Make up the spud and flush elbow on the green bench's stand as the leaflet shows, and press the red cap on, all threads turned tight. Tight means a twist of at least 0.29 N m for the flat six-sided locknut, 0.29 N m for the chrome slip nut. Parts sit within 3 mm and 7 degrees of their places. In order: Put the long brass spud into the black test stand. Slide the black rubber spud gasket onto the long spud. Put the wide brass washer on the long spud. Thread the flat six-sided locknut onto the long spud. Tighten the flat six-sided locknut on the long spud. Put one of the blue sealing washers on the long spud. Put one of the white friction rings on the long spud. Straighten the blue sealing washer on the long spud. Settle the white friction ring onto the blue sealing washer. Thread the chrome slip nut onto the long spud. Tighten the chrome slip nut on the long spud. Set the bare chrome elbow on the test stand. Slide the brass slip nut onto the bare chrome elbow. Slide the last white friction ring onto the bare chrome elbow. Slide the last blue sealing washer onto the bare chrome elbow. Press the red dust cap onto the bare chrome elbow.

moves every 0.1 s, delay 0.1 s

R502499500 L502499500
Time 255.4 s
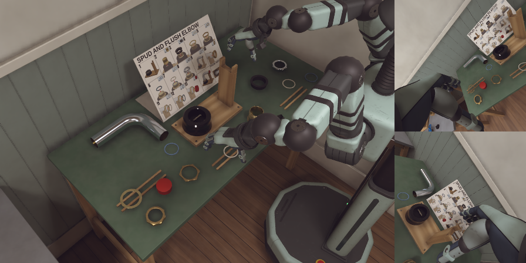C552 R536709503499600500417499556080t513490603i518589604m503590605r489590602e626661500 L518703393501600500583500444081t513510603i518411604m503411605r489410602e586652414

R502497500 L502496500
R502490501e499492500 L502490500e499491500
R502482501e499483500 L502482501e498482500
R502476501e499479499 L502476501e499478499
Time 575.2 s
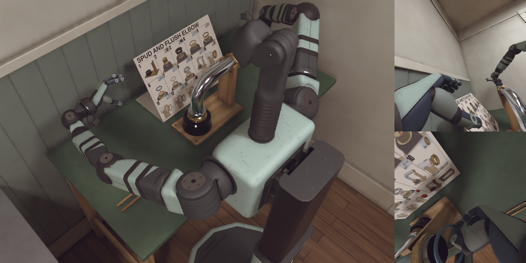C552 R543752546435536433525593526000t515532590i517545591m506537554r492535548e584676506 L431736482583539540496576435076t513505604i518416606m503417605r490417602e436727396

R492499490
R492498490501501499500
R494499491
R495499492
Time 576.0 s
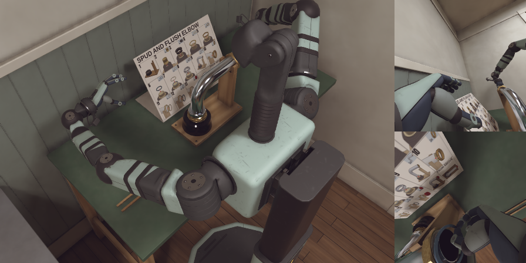C552 R538753542435538434527592527000t515532590i517545591m506537554r492535548e583672504 L431736483583539540496576435076t513505604i518416606m503417605r490417602e436727396

R500500498
hold
hold
Rt500503499i500496498r500501500
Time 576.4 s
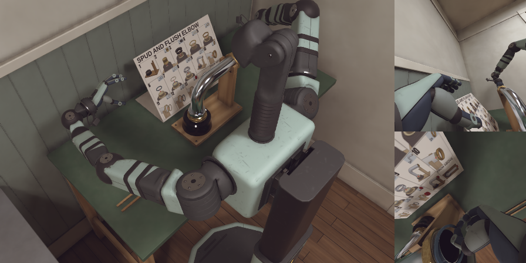C552 R538753542435538434527593527000t515532590i517545591m506537554r492535548e583672504 L431736482583539540496576435076t513505604i518416606m503417605r490417602e436727396

hold
hold
R501500498
hold
hold
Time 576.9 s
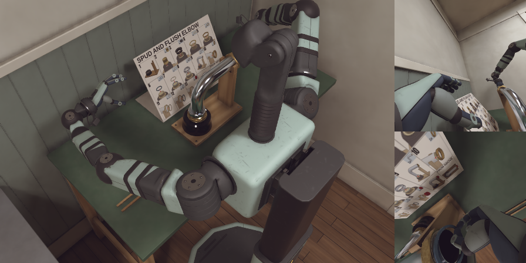C552 R538753542435538434527593527000t515531591i516544591m506537554r492536548e583672504 L431736483583539540496576435076t513505604i518416606m503417605r490417602e436727396

R501499499
hold
Rt500502499i500498499
Rt500501500i500500501
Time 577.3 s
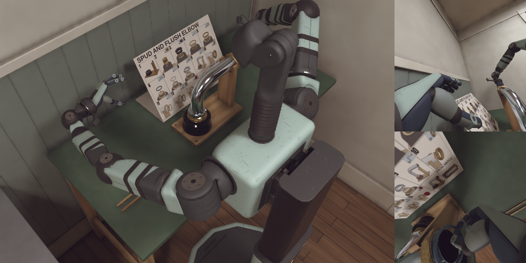C552 R538753542435538434527593527000t515531591i516544591m506537554r492536548e583672504 L431736482583539540496576435076t513505604i518416606m503417605r490417602e436727396

Rt500499500i500501500
hold
Rt500498500i500502500
Rt500498500i500502500
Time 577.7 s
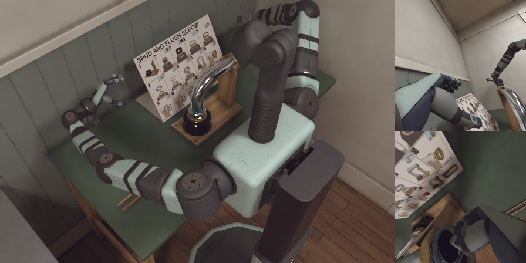C552 R538753542435538434527593527000t515530591i516545591m506537554r492536548e583672504 L431736483583539540496576435076t513505604i518416606m503417605r490417602e436727396

Rt500495500i499507500m500500503r500499502
Rt500494500i499508500m500500505r500499504
Rt500496500i499507500m500500505r500499505
Rm500500505r500499504
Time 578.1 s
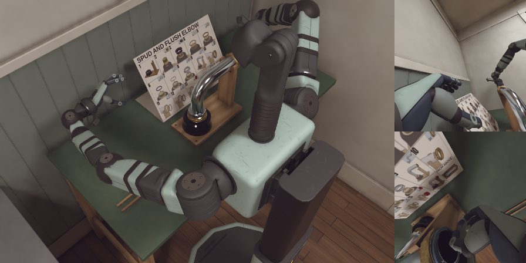C552 R538753542435538434527593527006t515525591i515552591m506537558r492535551e583672504 L431736483583539540496576435076t513505604i518416606m503417605r490417602e436727396

Rr500499503
hold
hold
hold
R501499500
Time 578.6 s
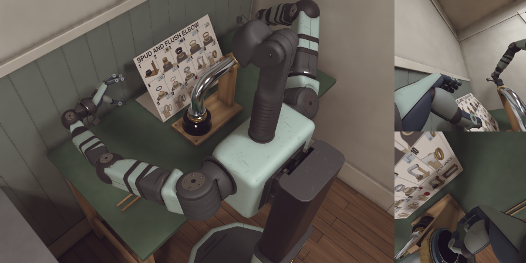C552 R538753542435538434527593527008t515524591i515554591m506537562r492533555e583672504 L431736483583539540496576435076t513505604i518416606m503417605r490417602e436727396

R504499502
R507499505
R510499508
R511499509
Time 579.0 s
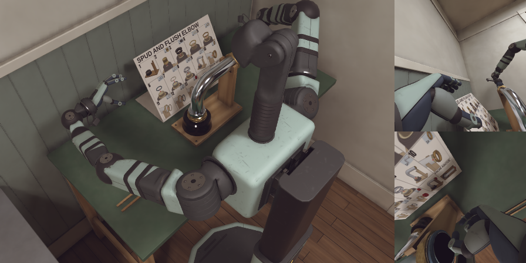C552 R541753544435538434527593527008t515524591i515554591m506537562r492533555e584674505 L431736482583539540496576435076t513505604i518416606m503417605r490417602e436727396

R511499508
R508499506
hold
hold
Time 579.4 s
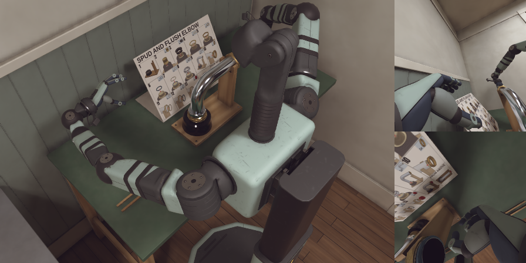C552 R544753548435538434527593527008t515524591i515554591m506537562r492533555e584676506 L431736483583539540496576435076t513505604i518416606m503417605r490417602e436727396

hold
hold
hold
R501502490502496502500
R503507480505491505500
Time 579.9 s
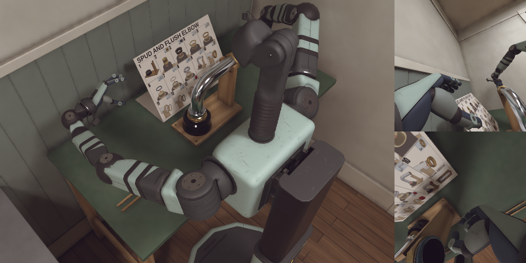C552 R544754547435538434526593527008t515524591i515554591m506537562r492533555e584676506 L431736483583539540496576435076t513505604i518416606m503417605r490417602e436727396

R504512469508485508500e497489495
R505515460511481510500e494485493
R506517454512478511500e493485493
R506519452513477511500
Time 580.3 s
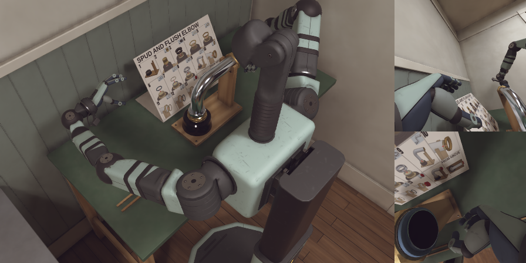C552 R547761530450541424502589546008t515524591i515554591m506537562r492533555e583669502 L431736482583539540496576435076t513505604i518416606m503417605r490417602e436727396

R506520451513477511500
R506520451513477511500
R507519451513476512500
R505519451513475512500
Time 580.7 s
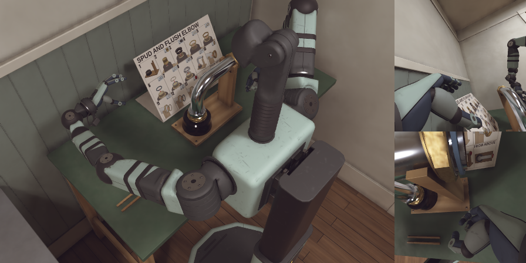C552 R550771509471550419469576558008t515524591i515554591m506537562r492533555e579666501 L431736482583539540496576435076t513505604i518416606m503417605r490417602e436727396

R498517451513475512500
R490514451513474513500
R477509454513473513500
R466504460512474512500
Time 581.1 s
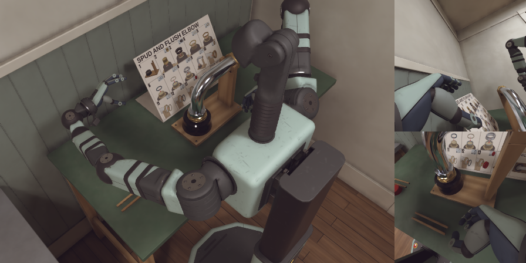C552 R546778489492563422435556552008t515524591i515554591m506537562r492533555e571667502 L431736482583539540496576435076t513505604i518416606m503417605r490417602e436727396

R459501464510476512500
R457499468509477511500
R456498469509477511500
R456498468509478511500
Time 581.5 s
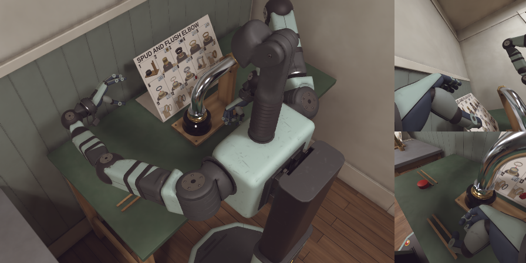C552 R530778477505572431414539534008t515524591i515554591m506537562r492533555e562668501 L431736482583539540496576435076t513505604i518416606m503417605r490417602e436727396

R456498467510478511500
R457500468510479510500
R458503467510480510500
R459505466511480510500
